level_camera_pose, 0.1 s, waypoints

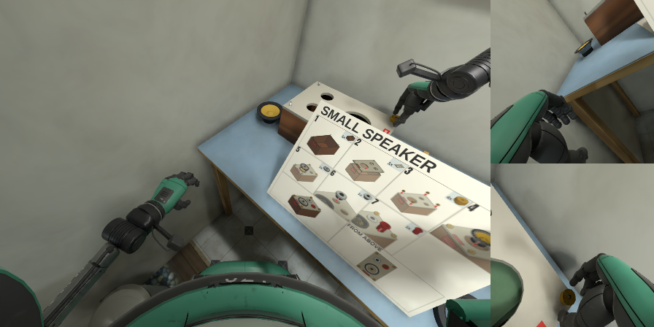R 448 375 420, 1 100 0, 42 0 91, 25, tips 14 19 124, 15 74 126, 6 44 74, -10 39 65, -21 39 59. L -176 534 247, 15 91 39, -35 41 -84, 46, tips 15 -17 124, 21 -77 125, 4 -77 125, -13 -77 121, -27 -79 109. Base. Head 0 50. Camera 528, -1 83 56, 100 1 0
R612594355501600500542500591025t500500500i500500500m500500500r500500500l500500500 L456633312515591539465541416046t500500500i500500500m500500500r500500500l500500500 B500500500 E500500

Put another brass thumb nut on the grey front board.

R613589353501600500542500591025r500501500 L456634312515591539464542416046i500499501m501500500 E499498
